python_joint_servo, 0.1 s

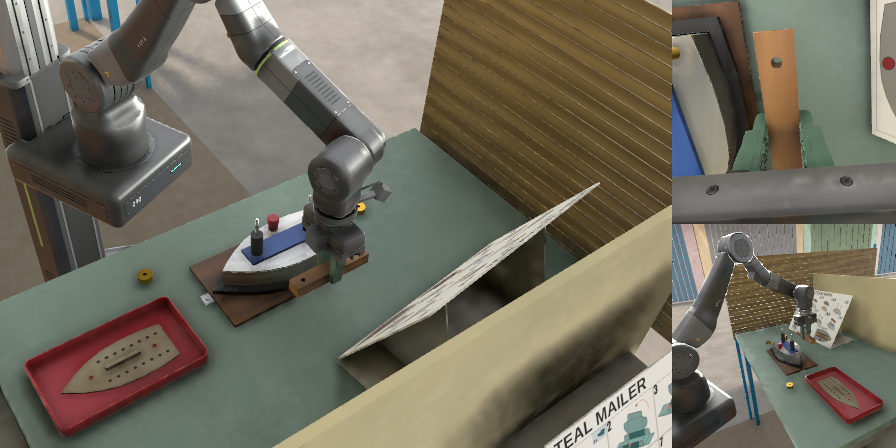R joints 5 48 68 0 63 -70, 642 -118 82, 0 0 -100, 91 -42 0, 25. Torso joints 460. Base. Camera 1009 -903 1036, -30 65 -70, 87 48 7
arm.servo_j([0.090, 0.845, 1.192, -0.001, 1.102, -1.230])
arm.gripper.move(0.025)
torso.move(0.460)
base.move(0.000, 0.000, 0.000)

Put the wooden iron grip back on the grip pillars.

arm.servo_j([0.081, 0.743, 1.237, 0.000, 1.164, -1.221])
arm.gripper.move(0.000)
